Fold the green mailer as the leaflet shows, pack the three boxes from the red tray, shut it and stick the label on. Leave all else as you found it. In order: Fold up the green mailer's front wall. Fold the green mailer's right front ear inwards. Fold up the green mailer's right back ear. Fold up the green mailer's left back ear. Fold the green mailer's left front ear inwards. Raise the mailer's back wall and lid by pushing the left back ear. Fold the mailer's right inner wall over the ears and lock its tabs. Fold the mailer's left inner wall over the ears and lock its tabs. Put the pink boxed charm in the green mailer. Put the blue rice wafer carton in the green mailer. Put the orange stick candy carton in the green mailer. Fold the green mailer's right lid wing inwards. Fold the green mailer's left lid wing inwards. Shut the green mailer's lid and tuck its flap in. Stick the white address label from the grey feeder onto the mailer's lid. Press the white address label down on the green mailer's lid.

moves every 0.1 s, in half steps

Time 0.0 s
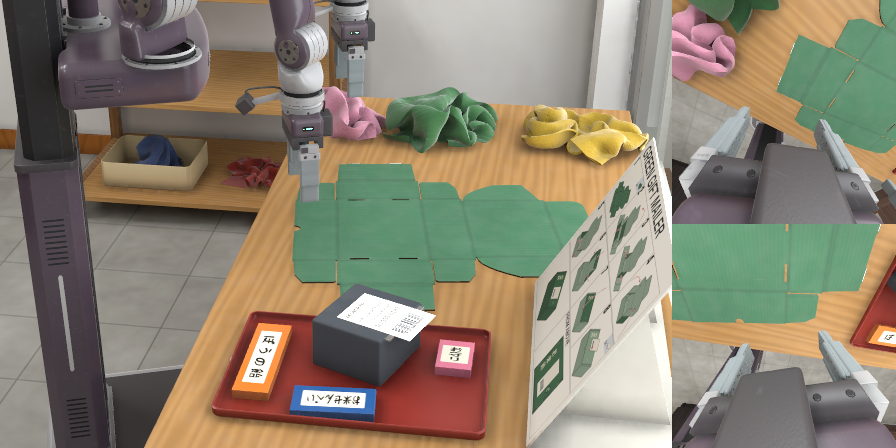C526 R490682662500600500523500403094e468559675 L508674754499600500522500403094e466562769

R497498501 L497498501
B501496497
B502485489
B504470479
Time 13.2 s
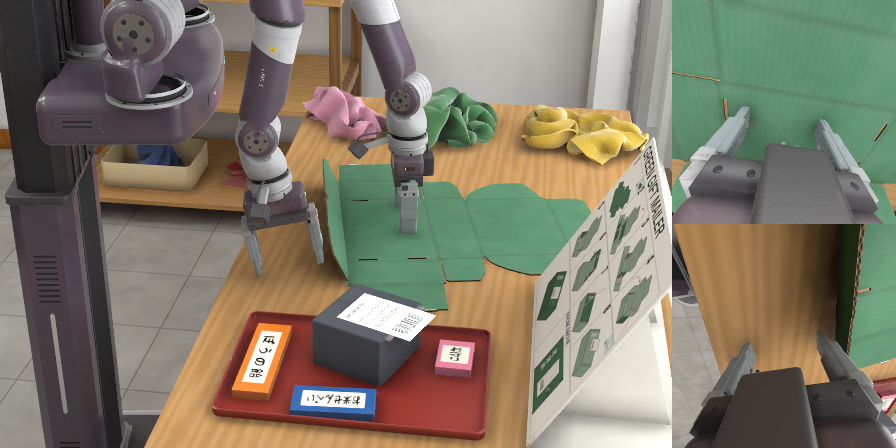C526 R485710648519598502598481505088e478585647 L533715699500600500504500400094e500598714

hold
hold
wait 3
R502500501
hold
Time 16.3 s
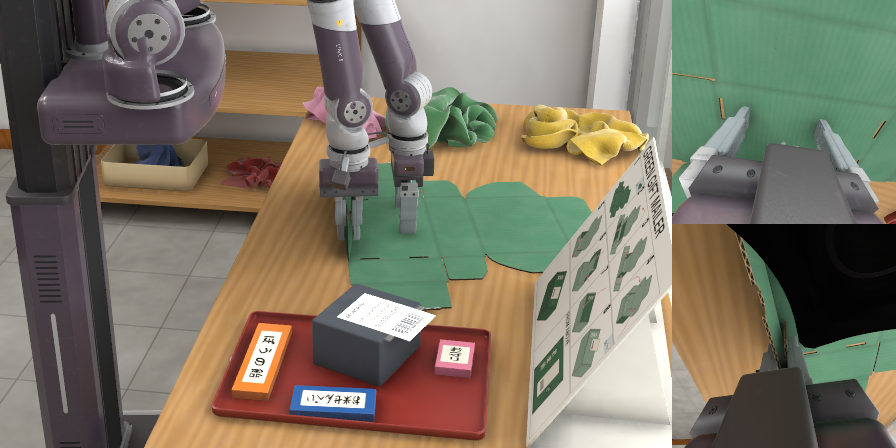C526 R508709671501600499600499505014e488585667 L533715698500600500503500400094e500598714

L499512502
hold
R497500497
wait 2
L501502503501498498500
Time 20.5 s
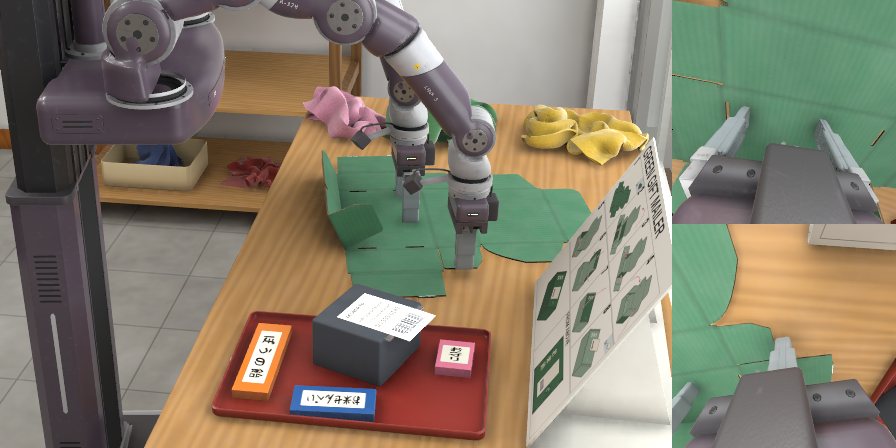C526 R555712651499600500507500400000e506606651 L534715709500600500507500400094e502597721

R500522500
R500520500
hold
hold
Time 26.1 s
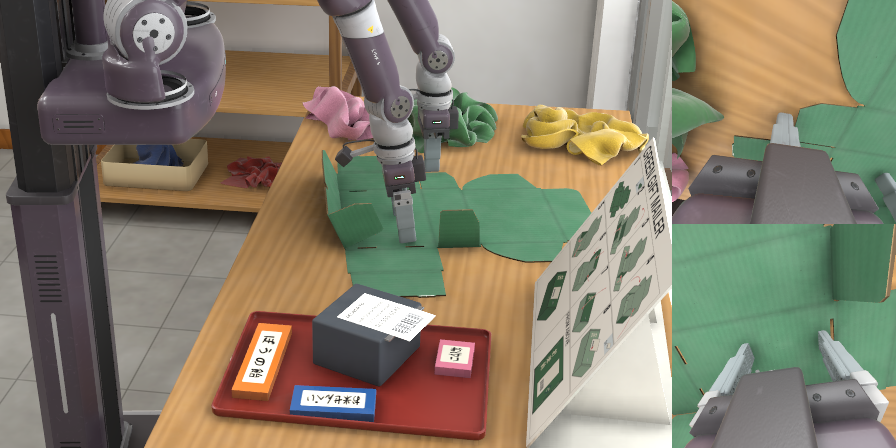C526 R533714690514599501506500400094e493596677 L548716753500600500506500400000e508601750

R498516499 L498508499
hold
hold
R499516497 L500506487
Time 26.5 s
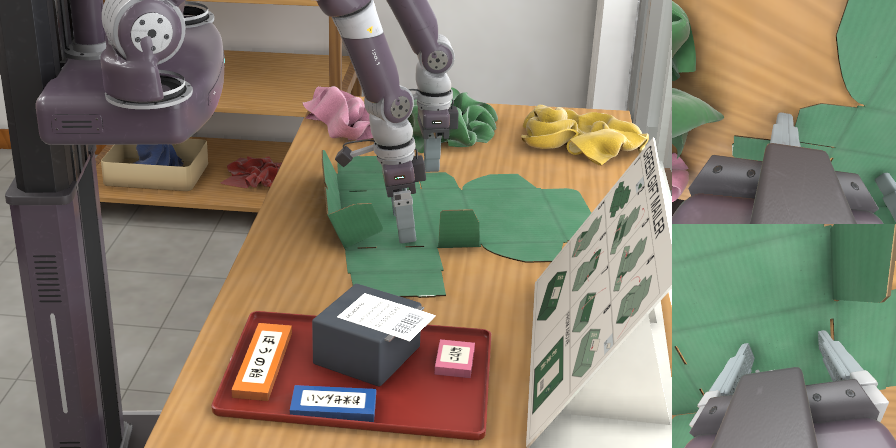C526 R533714690514599501506500400094e494597677 L548716753500600500506500400000e508602750

L499506478
L498504480
L500502487
L501494492
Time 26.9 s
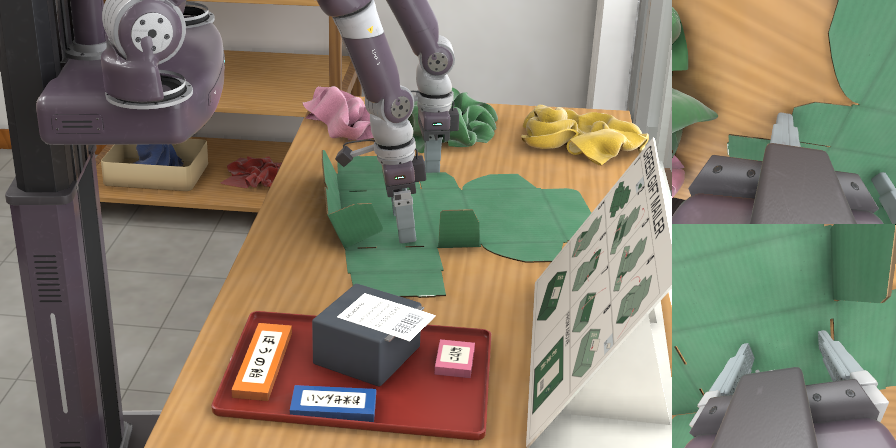C526 R533714690514599501506500400094e494597676 L548716751500600501506501400000e508601749

R498516499 L501484492
L499470489
L500460483
L500454475
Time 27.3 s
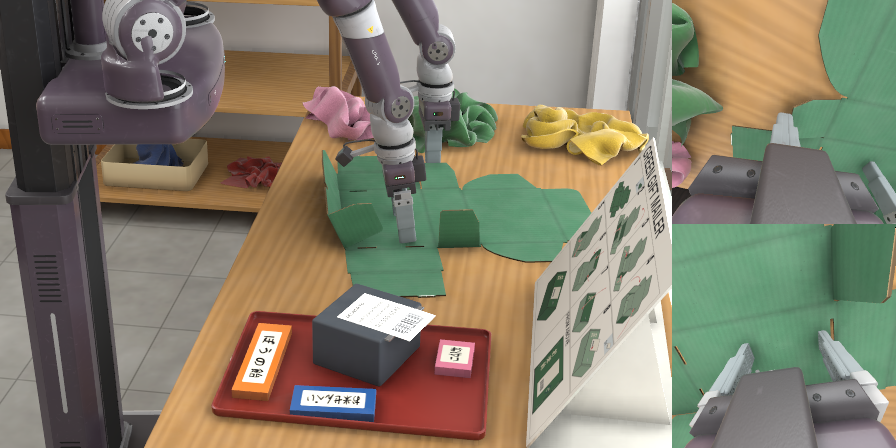C526 R533714690514599501506500400094e494597676 L548709749500600501506501400000e507596748

L501460473
L500494500
L498530531
L498550531
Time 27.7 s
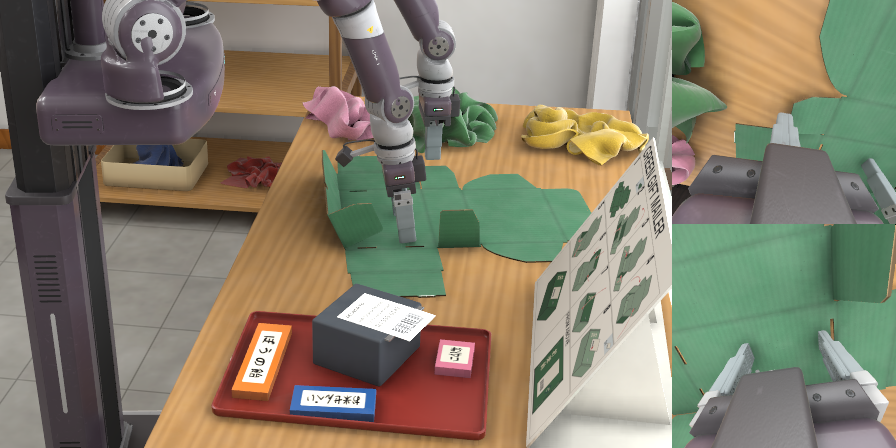C526 R533714690514599501506500400094e494597677 L548710752500600500506500400000e507595749

L498554512
L501534492
L500508481
L499486478
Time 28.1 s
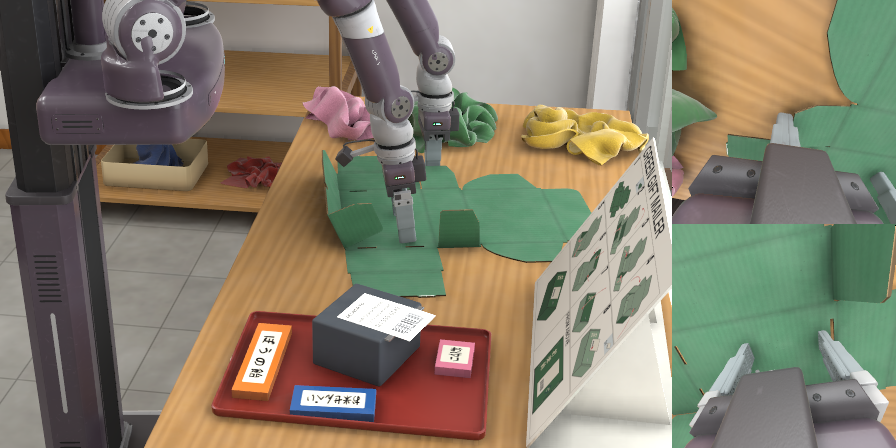C526 R533714690514599501506500400094e494597677 L548716750500600500506500400000e508601749

L500470481
L500456470
L501452460
L500460449
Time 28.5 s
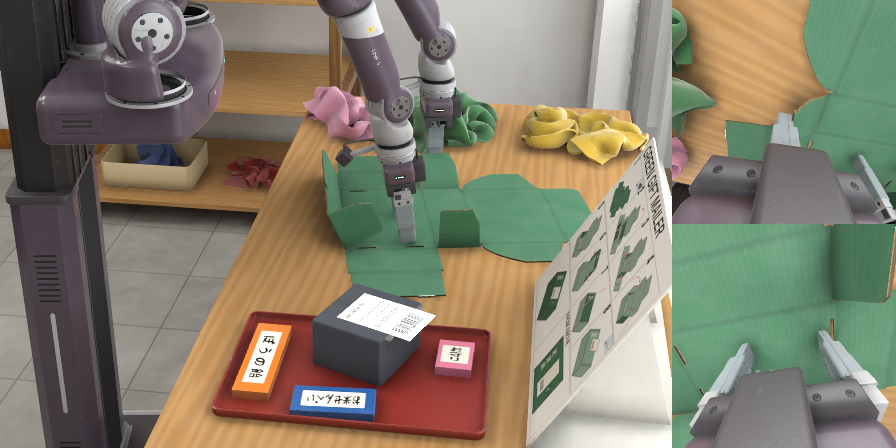C526 R533714690514599501506500400094e494597676 L548706745500600501506501400000e507594745

L501474441498500499500
L502484431487500500500
L504486427477500500500
L504498427471500499500
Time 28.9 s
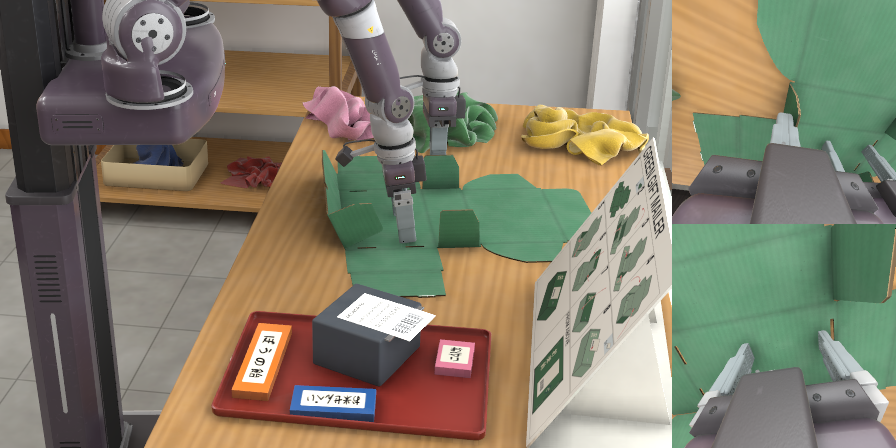C526 R533714690514599501506500400094e494597677 L549703732500600493506493400000e506591740

L504512432471500499500
L502528444475500498500
L503538454479500499500
L502540469485500499500
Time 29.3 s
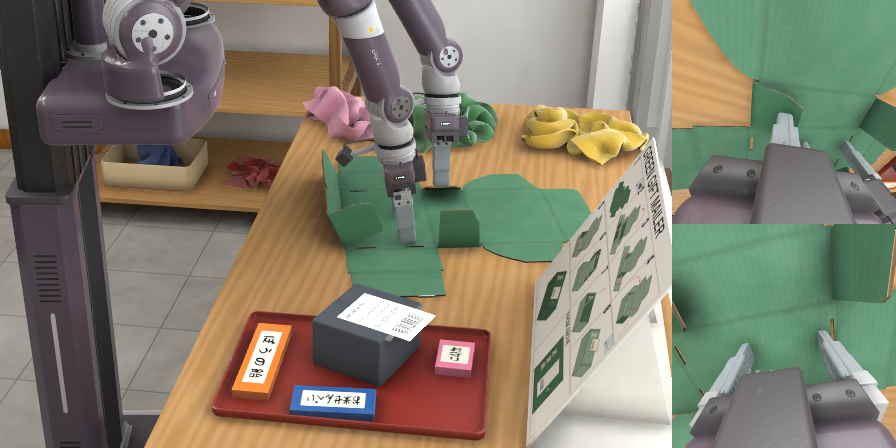C526 R533714690514599501506500400094e494597677 L550710719501597474506474404000e507598738

L501534484
L498520493
L499506497
hold
hold
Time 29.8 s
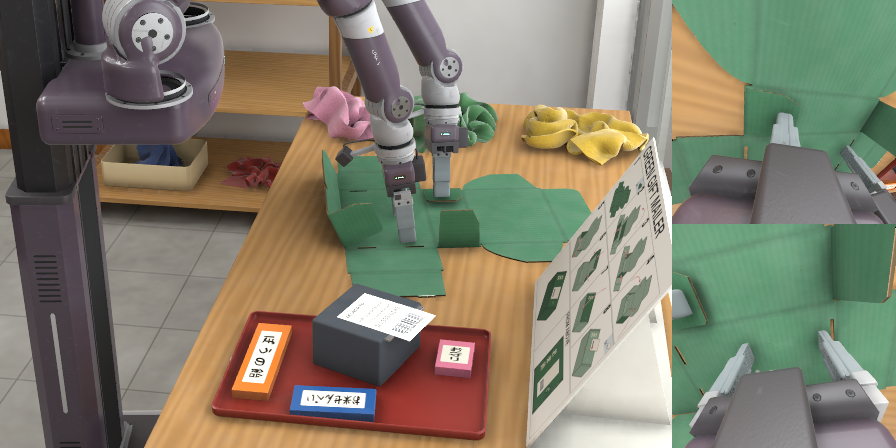C526 R533714690514599501506500400094e494597677 L550713718502596473506472404000e508602738

R501516498 L501500498 B499499501
R503516499500502500500 L505500498500502500500 B498497504
R505516498501504498500 L510500497 B496494508
R507516498501504498500 L512500496500504500500 B495491511
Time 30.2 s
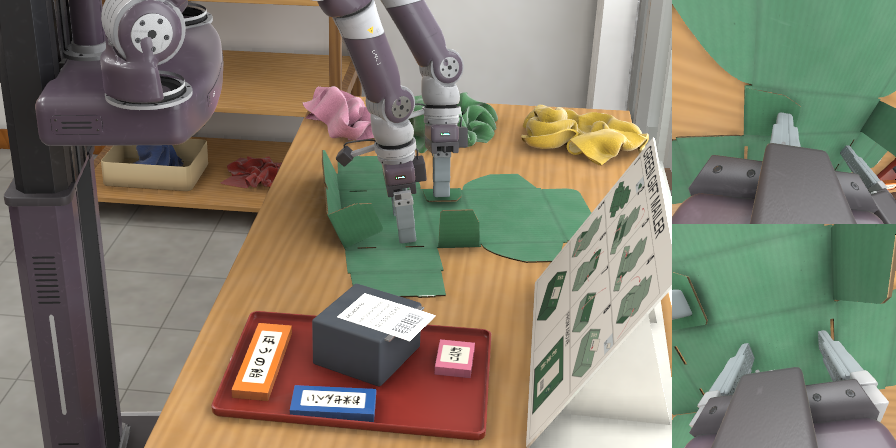C526 R533714690513599501506500400094e493597676 L550713718502596473506473404000e507603738

R509516499501504498500 L514500496500504500500 B494490512
R507516498500504500500 L512502496500504500500 B495492510
R505516498 L510500497 B497494507
hold
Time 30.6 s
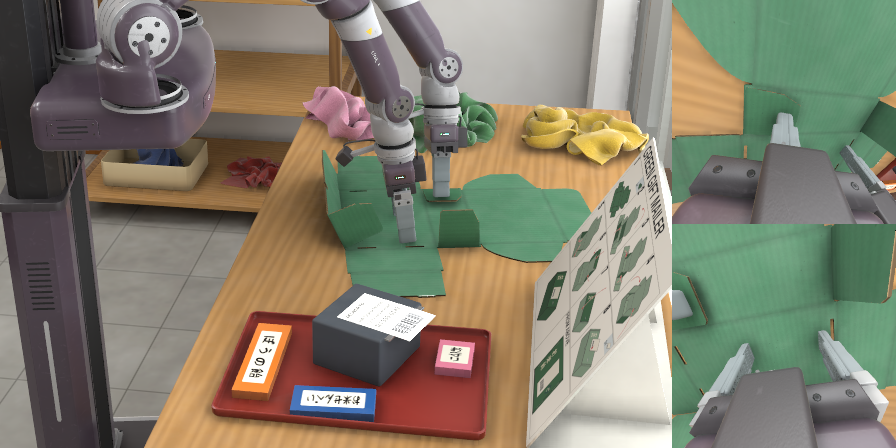C526 R533714690513599501506500400094e493598675 L550713717502596473506473404000e504605736

R499516497501500498500
hold
hold
R501508498500500500500 L502472507508500501500
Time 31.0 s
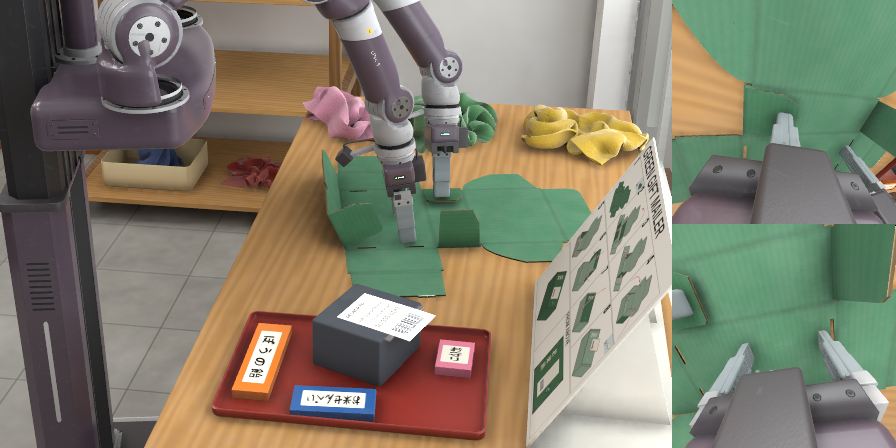C526 R533714690514599501506500400094e493598675 L550713717502596472506472404000e504605736

R501516496 L500446517515502501500
L500434532519502500500
R501518496 L496438547519500500500
L498446556520500503500
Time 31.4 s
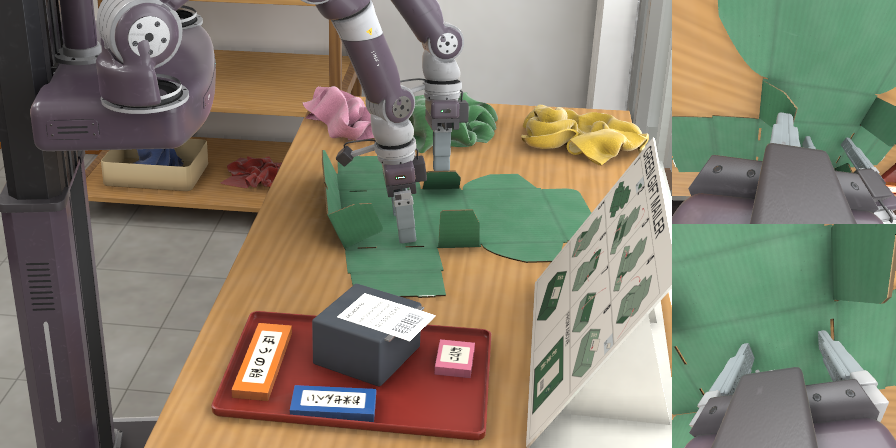C526 R533714690513599501506500400094e493598675 L550701724502599484506484401000e502593736

L493456559518504502540
L467468548515528499540
L435478535511554499540
L419484527509566499540
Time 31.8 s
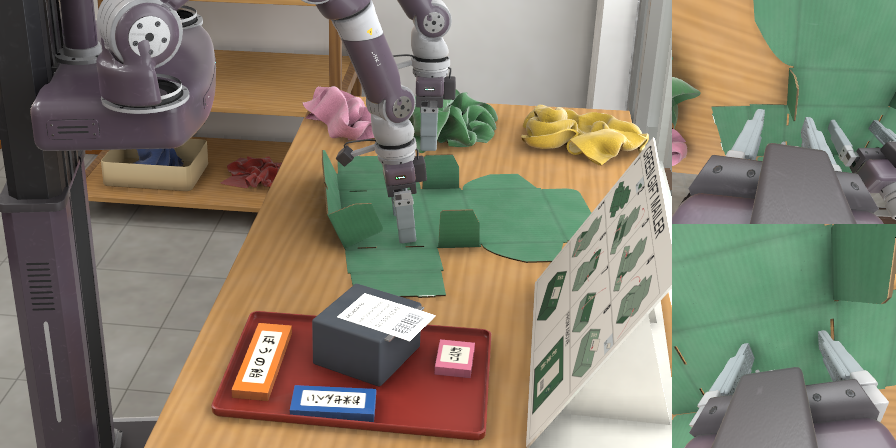C526 R533714690513599501506500400094e493598675 L545694734501600494492494401055e498583739

L417484527507566498530
L417484527506566500500
L418486525506568500500
L414492517504568499500
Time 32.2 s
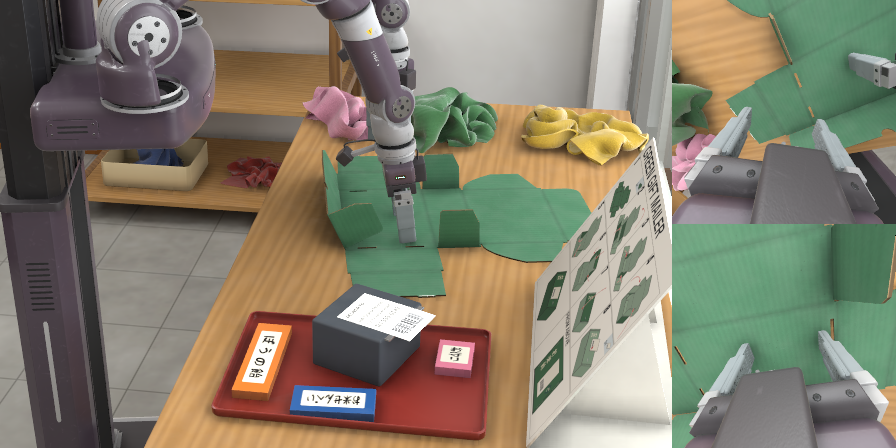C526 R533714690513599501506500400094e493598675 L524690740501600499440500420088e491572741

L408498511504568501500
L405502506503568503500
L404504503501568503500
L402504502499568502500
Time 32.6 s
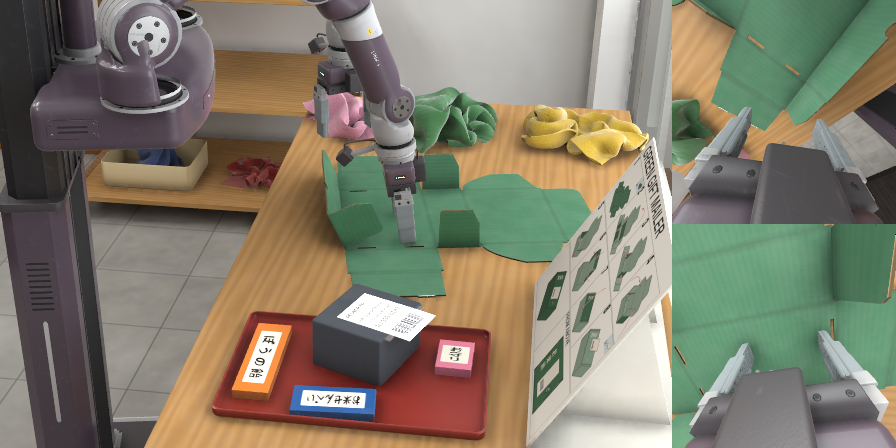C526 R533714690513599501506500400094e493598675 L504690741501600500408501460088e485566741

L403506501500564500500
L403514494504544489500
L405526487503524478500
L425542485501510477500
